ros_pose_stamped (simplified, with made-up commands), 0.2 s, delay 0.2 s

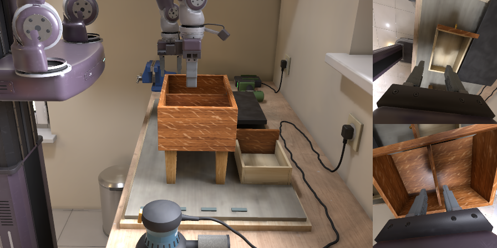R 425 -55 286, 1 -1 -100, -1 -100 1, 40. L 351 302 209, 1 0 -100, 100 3 1, 52. Base. Camera 413 -1089 589, 0 92 -39, 100 1 1
right_pose: {position: {x: 0.4253, y: -0.0553, z: 0.2856}, orientation: {x: 1.000, y: -0.005, z: 0.003, w: 0.003}}
right_gripper: {position: 0.0402}
left_pose: {position: {x: 0.3508, y: 0.3020, z: 0.2095}, orientation: {x: 0.698, y: 0.716, z: 0.003, w: 0.002}}
left_gripper: {position: 0.0516}
base: {forward: 0.0000, left: 0.0000, turn_left: 0.000}

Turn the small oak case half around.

right_pose: {position: {x: 0.4268, y: -0.0569, z: 0.2729}, orientation: {x: 1.000, y: -0.001, z: 0.002, w: 0.003}}
right_gripper: {position: 0.0342}
left_pose: {position: {x: 0.3508, y: 0.3019, z: 0.2095}, orientation: {x: 0.698, y: 0.716, z: 0.003, w: 0.001}}
base: {forward: -0.0001, left: 0.0001, turn_left: 0.000}
